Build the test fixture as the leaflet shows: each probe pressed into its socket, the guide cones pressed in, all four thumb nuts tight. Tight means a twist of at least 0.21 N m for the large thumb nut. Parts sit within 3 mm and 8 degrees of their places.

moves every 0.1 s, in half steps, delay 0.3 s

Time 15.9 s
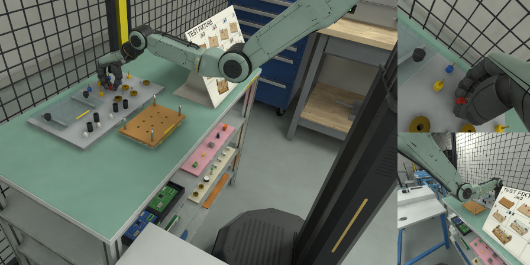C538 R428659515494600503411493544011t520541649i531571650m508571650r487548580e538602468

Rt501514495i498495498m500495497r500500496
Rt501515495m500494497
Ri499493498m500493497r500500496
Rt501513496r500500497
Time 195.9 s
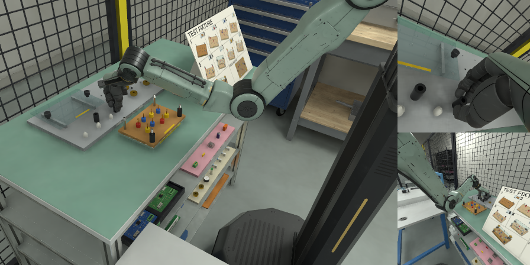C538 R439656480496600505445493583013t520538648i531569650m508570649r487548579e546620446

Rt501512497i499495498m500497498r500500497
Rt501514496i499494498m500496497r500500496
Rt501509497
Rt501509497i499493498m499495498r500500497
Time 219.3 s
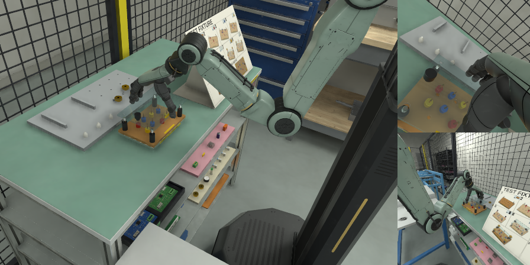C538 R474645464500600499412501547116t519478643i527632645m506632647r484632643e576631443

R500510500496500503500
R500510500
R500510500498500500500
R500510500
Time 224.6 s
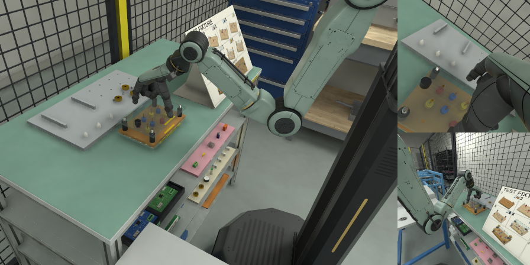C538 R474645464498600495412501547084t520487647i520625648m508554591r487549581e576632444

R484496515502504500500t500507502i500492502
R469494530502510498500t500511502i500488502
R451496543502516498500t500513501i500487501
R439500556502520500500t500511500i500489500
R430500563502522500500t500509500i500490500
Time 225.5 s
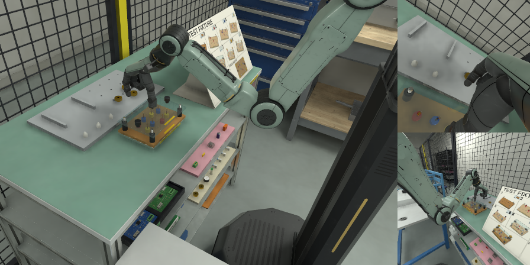C538 R460644477500600497420502560057t520503649i520607650m508552590r487548580e561627448

R444508553504518501500t500509500i500489500
R462514535504512501500t500509500i500495500
R479516518502508502500t500510500i500495500
R491510506t500501499
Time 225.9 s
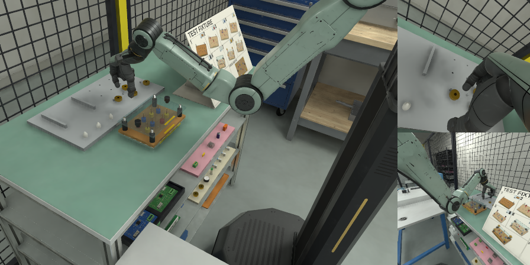C538 R444645491501600498432502573039t520515649i520593650m508552590r487548580e545619454

Rt501506498i501489498m500500498r500500498
R502500500t500501500i500498500m500501500r500499500
Rt500502500i500498500m500500501r500500501
Rt500508499i500493499m500500498r500500498
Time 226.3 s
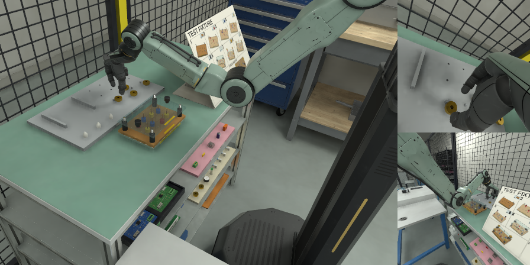C538 R438648497501600499437501577025t520525649i520586650m508552589r487548580e540615455

Rt499501500i499502500m500500501r500501500
R500502500m500500501
R500516500
R500532500r500500501
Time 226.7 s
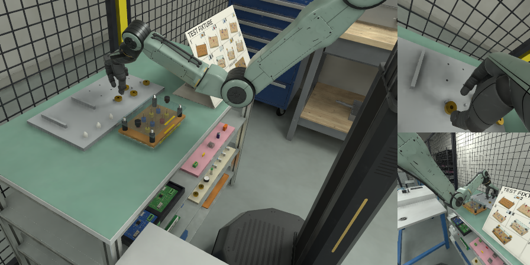C538 R438648497500600500436500577019t520528648i521580650m508552589r487548579e540616455

R500538500
R500538500
R500530500
R500522500
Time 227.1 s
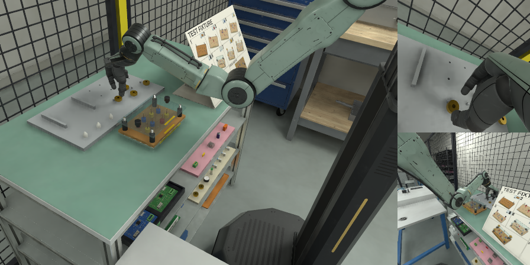C538 R438652497500600500436500577021t519528648i520584650m508552590r487549580e541616455

hold
R500504500
hold
Rt500503500i500497500
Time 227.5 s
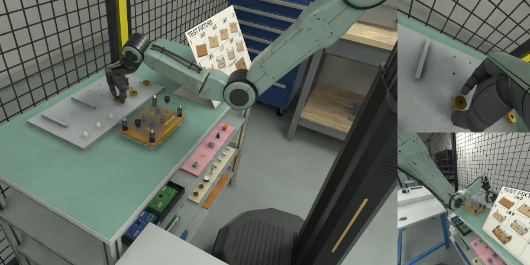C538 R438658497500600500436500577022t519528648i520584650m508552590r487549580e542617455

Rt500505500i500496500
Ri500496500
Rt500504500i500495500
Rt500503500i500495500
Rt500503500i501495500
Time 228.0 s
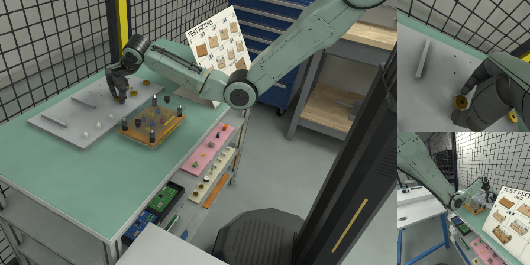C538 R438659497500600500436500577018t519530648i520582650m508552590r487549580e542617455

Rt500504500i501495500
Rt500499500i500499500
Rt500504499i500495499m500500499r500500499
Rt501509498i501490497m500500496r500500496
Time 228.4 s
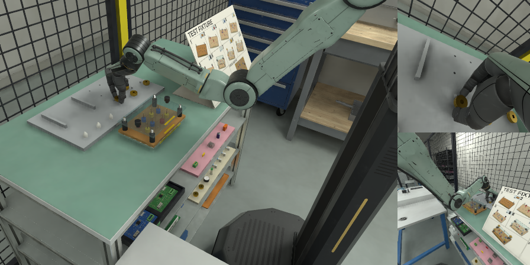C538 R438659497500600500436500577012t519534649i520578650m508552590r487549580e542617455

Rt501512497i502487496
Rm500500496r500500496
Rt501513497i502488497m500500496r500500497
Rm500500496r500500497
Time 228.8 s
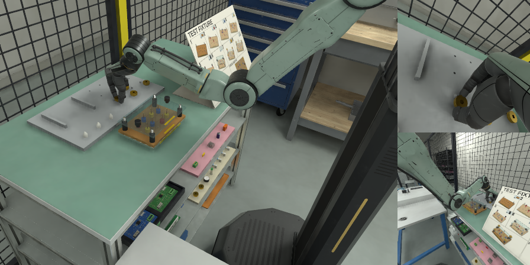C538 R438659497500600500436500577010t519535648i521576650m508552587r487549577e543617455

Rm500500496r500500497
Rm500500496r500501497
hold
R500490500m500500497r500501497
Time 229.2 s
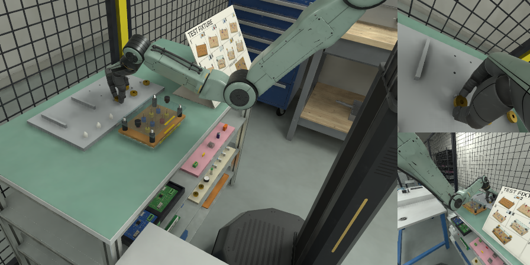C538 R438659497500600500436500577009t519536649i521575650m508553582r487549573e543617455

R500474500
R506458491500494500500t502512497m500501497r500501497
R519448472500488500500
R534452451500480500500
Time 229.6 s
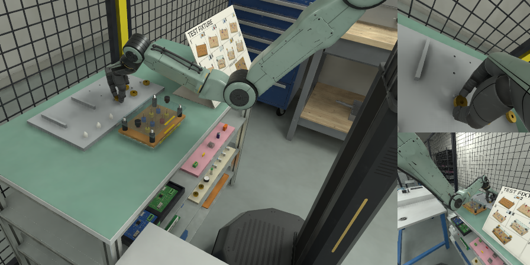C538 R438657497500600500436500577009t519536649i521576650m508553578r487550570e542617455

R545462433500472500500
R551472424500468498500
R553476421500466498500
R553478421500466498500
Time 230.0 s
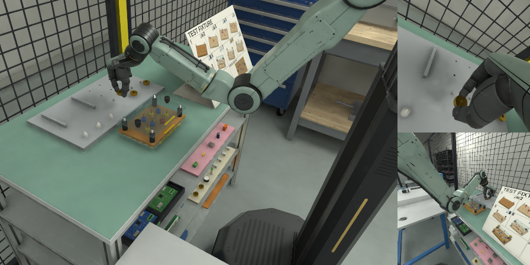C538 R443647489499600500428499569010t520536649i521576650m508554576r487551567e546619453

R553480421500466498500
R553480419498466498500
R553480419498466498500
R553480421498466498500
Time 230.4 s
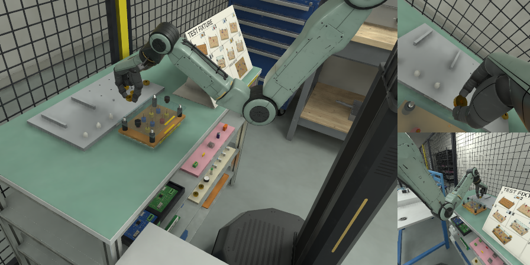C538 R455641472499600501413499549010t520536649i521576650m508554576r487551567e557626448

R553480421498466498500
R550482426498468498500
R545488433500472498500
R534498449500478498500
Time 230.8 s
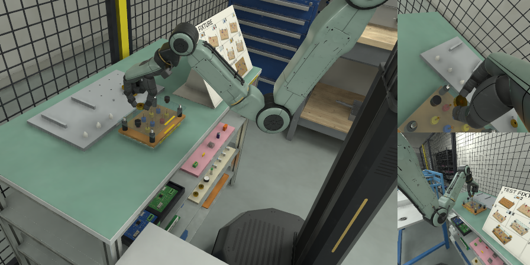C538 R467637454499600501403499525010t520536649i521576650m508554576r487551567e567629444

R521508470498486498500
R510510486
R503506495498498498500
hold
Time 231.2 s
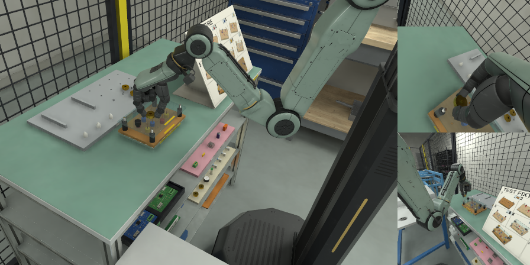C538 R476635441499600501400499506010t520536649i521576650m508554576r487551567e574631441

hold
R500518500
R500536498
R500538498
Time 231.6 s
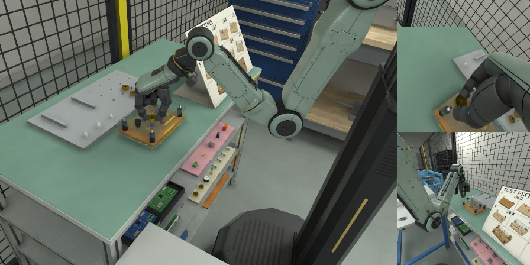C538 R477636440500600500400500504010t520536649i521576650m508554576r487551567e575631441

R500530500
R500520500
R500514500
R502510500
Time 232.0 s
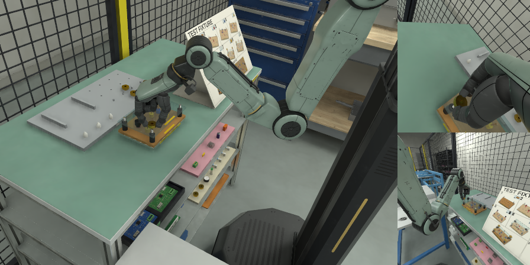C538 R476643440500600500400500504010t520536649i521576650m508554576r487551567e579632441

R502508500
R500506500
hold
hold
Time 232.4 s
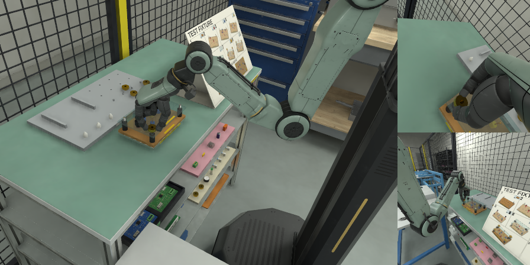C538 R476646440500600500400500504010t519536648i521576650m508554576r487551567e581632441

Rt501503499i501497499m500500501r500500501
Rt500496500i500504500m500500503r500499502
Rt498496500i502504500m500500504r500499503
Rt492498500i507502500r500499503
Rt486503500i513497500m500500502r500500503
Rt484508500i514493500m500500502
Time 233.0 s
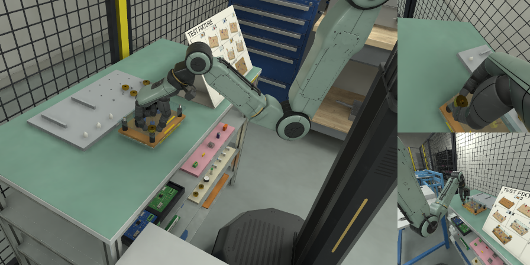C538 R476647440500600500400500504013t519534648i521578650m508554578r487550569e581632441

Rt490509500i510492500r500500502
Rt498509500i502492499m500500502
Rt505509499i496491498
Rt508509499i494490498r500500501
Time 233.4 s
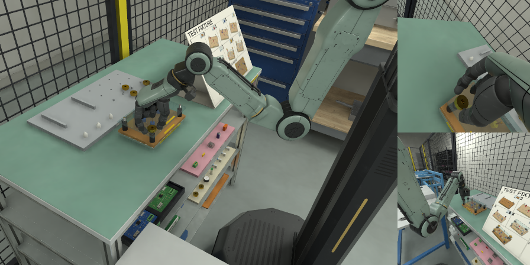C538 R476647440500600500400500504008t503537649i536575650m508554581r487550572e581633441

Rt509506500i496494499m500500501
Rt508505500i496495499
Rt509504499i495496498
Rt511504499i494496498
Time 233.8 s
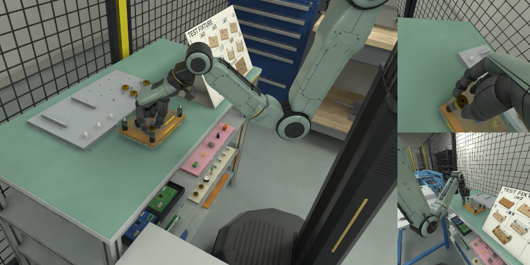C538 R477647440500600500400500504000t503543648i535568650m508554582r487550574e581633441

R500500500t512504498i493496497r500500501
Rt513506498i493495497m500500501
Rt513507498i494494497
Rt512509498i495493498
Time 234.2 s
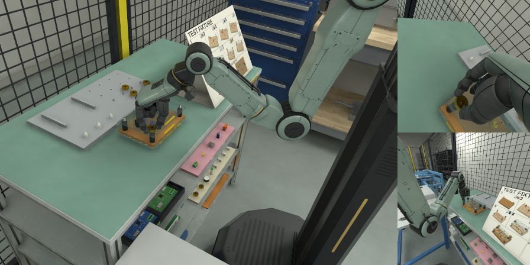C538 R476647440500600500400500504005t507539649i531572651m508554583r487550574e581633441

hold
Rt505500500i498501500
Rt503496500i499503500
Rt501496499i499504499
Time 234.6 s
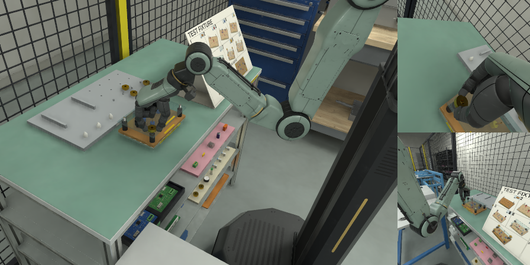C538 R476647440500600500400500504010t518536649i522576651m508554584r487550575e581633441

Rt495497499i504502499
Rt487501500i511499500
Rt483507500i516494500
Rt485509500i514491500
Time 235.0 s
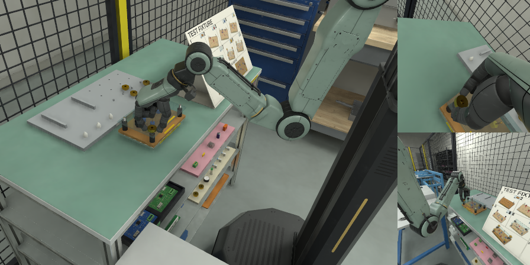C538 R476647440500600500400500504015t521532649i521580650m508554584r487550575e581632441

Rt494510500i506491500
Rt502509500i498491499
Rt508510499i494490498
Rt509506499i495493498
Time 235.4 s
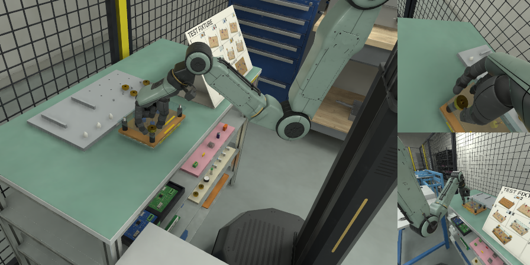C538 R476647440500600500400500504006t502538649i539573650m508554584r487550575e581632441

Ri495495498
Rt509505500
Rt510505499i494496498
Rt512505499i494496498
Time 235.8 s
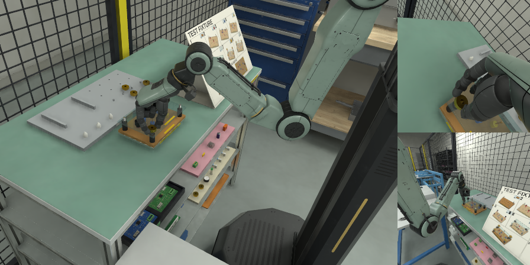C538 R476647440500600500400500504000t504542649i536568650m508554584r487550575e581633441

Rt513505498i493495497
Rt513507498i493494497
Rt512509497i493493497
Rt510510498
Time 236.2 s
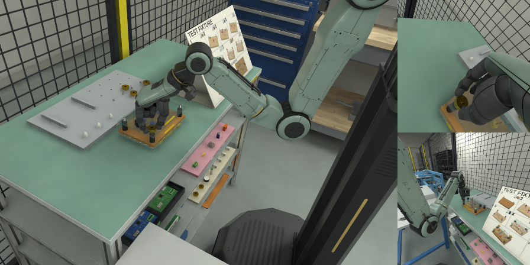C538 R476647440500600500400500504007t509538649i530573651m508554584r487550575e581633441

Rt505501499i497500500
Rt502498499i499502500
Rt501497499i499504500
Rt498498500i502503500
